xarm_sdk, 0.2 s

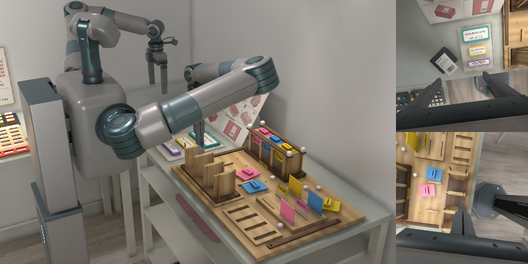R 425 -13 209, -1 -11 -99, -100 0 1, 2. L 455 445 269, 0 0 -100, 0 -100 0, 128. Base. Camera -306 -1423 1040, 41 80 -45, 89 -46 -1
right.set_servo_cartesian([425.4, -12.8, 208.9, 179.6, -6.2, -89.8])
right.set_gripper_position(12)
left.set_servo_cartesian([455.1, 445.5, 268.7, 179.9, 0.1, 0.0])
left.set_gripper_position(850)
base.move(0.0, 0.0, 0.0)

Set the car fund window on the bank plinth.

right.set_servo_cartesian([425.5, -12.0, 197.1, 180.0, -6.1, -89.9])
right.set_gripper_position(0)
left.set_servo_cartesian([455.4, 445.1, 268.6, 180.0, 0.0, 0.0])
